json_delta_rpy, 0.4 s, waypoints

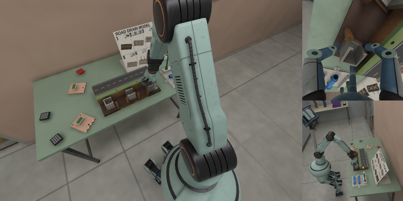R 436 -215 62, 17 -4 -98, 96 -21 17, 69, tips 0 -42 146, 37 22 147, -37 22 146. Base. Camera 27 162 704, 40 -37 -84, -68 -73 0

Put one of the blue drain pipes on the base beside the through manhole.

{"arm": {"position": {"x": -17.5, "y": -35.5, "z": 46.5}, "rotation": {"roll": -0.4, "pitch": -1.5, "yaw": -0.4}, "thumb": {"thumb_x": 0.0, "thumb_y": -0.3, "thumb_z": 0.0}, "index": {"index_x": 0.7, "index_y": 0.6, "index_z": 0.0}, "middle": {"middle_x": 0.3, "middle_y": -0.2, "middle_z": 0.0}}, "base": {"forward": 0.2, "left": 0.2, "turn_left": 0.0}}
